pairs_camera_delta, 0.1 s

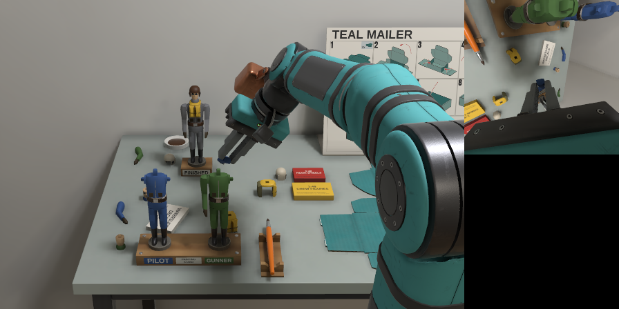R -6 -1 1220, -54 62 57, -84 -38 -39, 14. Base. Camera 718, 0 -89 -46

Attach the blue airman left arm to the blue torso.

position x=-14 y=-21 z=-37 rotation rx=-14.8 ry=+12.0 rz=+11.6 grip=-4 | base forward=+0 left=+0 turn_left=+0.0
